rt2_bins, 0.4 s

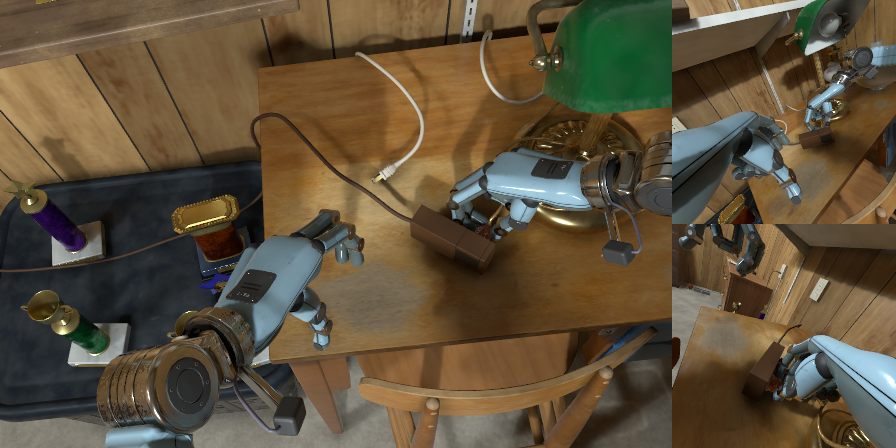R 503 -287 34, -4 22 -98, 99 14 -1, 10, tips 16 74 126, 26 104 127, 6 95 127, -9 62 66, -20 61 57. L 560 -61 153, -27 -14 -95, -37 93 -3, 80, tips 16 -41 127, 25 -137 128, 6 -138 128, -9 -63 71, -20 -61 63. Camera 366 89 794, 34 -30 -89, -76 -64 -8

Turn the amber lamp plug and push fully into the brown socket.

0 123 127 136 88 121 118 255 128 134 126 128 124 127 128 124 127 128 128 124 127 129 124 128 128 128 128 128 128 66 128 128 128 128 128 128 128 128 128 128 128 128 128 128 128
